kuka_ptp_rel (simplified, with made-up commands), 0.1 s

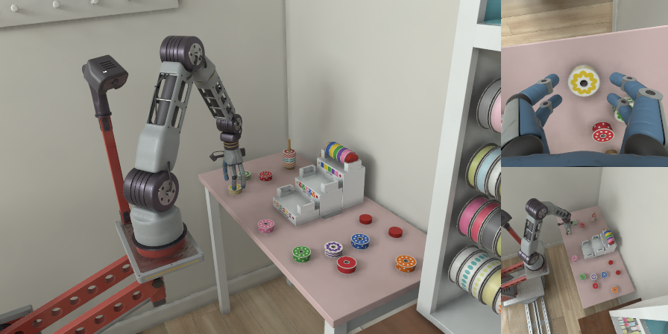R joints -34 27 122 0 30 -51, 676 252 48, 0 0 -100, 9 100 0, 75, tips 19 -45 147, 18 46 147, -18 45 147, -18 -46 146. Torso joints 366. Base. Camera 84 -1174 856, 38 81 -44, 89 -45 -6

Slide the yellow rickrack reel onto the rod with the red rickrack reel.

PTP_REL {A1 -0.05, A2 -0.03, A3 0.19, A4 0.01, A5 -0.15, A6 0.04}
GRIP(75.7)
